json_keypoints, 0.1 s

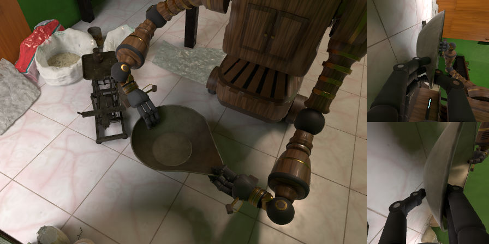R 443 -301 149, 28 74 -60, 22 56 80, 0, tips 0 -11 144, 23 6 146, 0 4 146, -23 7 146. L 537 8 178, -26 -94 -23, -6 -22 97, 0, tips 0 6 144, 23 -3 145, 0 -11 146, -23 -5 146. Camera 986 84 967, -58 -26 -77, -46 89 4
{"right": {"points": [408.5, -390.1, 221.6, 440.5, -306.5, 141.0, 444.8, -295.2, 157.0], "thumb": [0.0, -11.2, 143.8], "index": [23.0, 5.6, 145.7], "middle": [0.0, 3.9, 146.4], "ring": [-23.0, 7.1, 146.0]}, "left": {"points": [567.6, 120.4, 205.4, 536.0, 5.5, 188.1, 537.1, 9.9, 168.6], "thumb": [0.0, 6.3, 143.6], "index": [23.0, -3.1, 144.9], "middle": [0.0, -10.5, 146.1], "ring": [-23.0, -4.9, 145.8]}}

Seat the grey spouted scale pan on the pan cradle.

{"right": {"points": [418.0, -429.5, 247.1, 451.9, -346.4, 166.8, 456.4, -335.2, 182.8], "thumb": [0.0, 17.2, 125.8], "index": [23.0, -10.2, 137.9], "middle": [0.0, -14.0, 136.6], "ring": [-23.0, -8.3, 138.4]}, "left": {"points": [585.5, 79.8, 231.1, 552.2, -34.7, 214.7, 553.3, -30.5, 195.2], "thumb": [0.0, -19.0, 126.2], "index": [23.0, 9.8, 138.0], "middle": [0.0, 5.7, 139.0], "ring": [-23.0, 10.0, 138.0]}}
